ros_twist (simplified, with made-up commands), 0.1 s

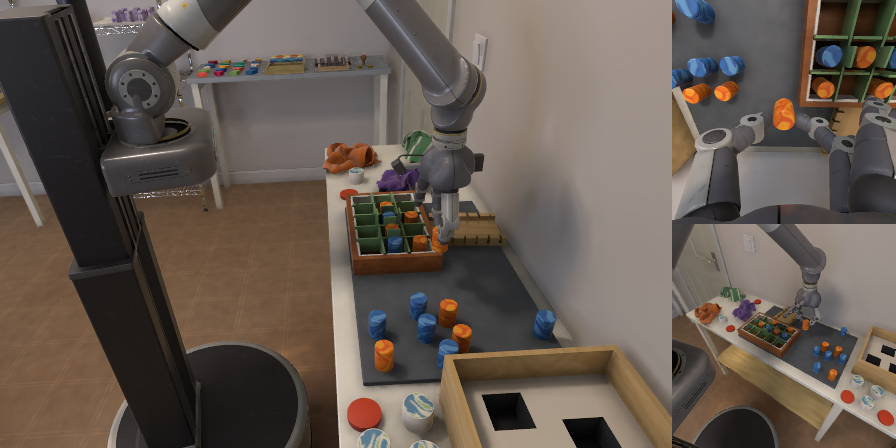R 578 -257 973, 1 -1 -100, 26 97 0, 27, tips 0 -27 175, 30 108 170, 0 24 178, -30 103 172. Camera 198 -930 1453, 20 82 -53, 97 -26 -4

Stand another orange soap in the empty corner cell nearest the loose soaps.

twist: {linear: {x: -0.166, y: 0.158, z: 0.000}, angular: {x: 0.01, y: -0.02, z: 0.51}}
gripper: {position: 0.012}
thumb: {thumb_x: 0.000, thumb_y: 0.000, thumb_z: 0.000}
index: {index_x: 0.000, index_y: 0.000, index_z: 0.000}
middle: {middle_x: 0.000, middle_y: 0.000, middle_z: 0.000}
ring: {ring_x: 0.000, ring_y: -0.017, ring_z: 0.003}
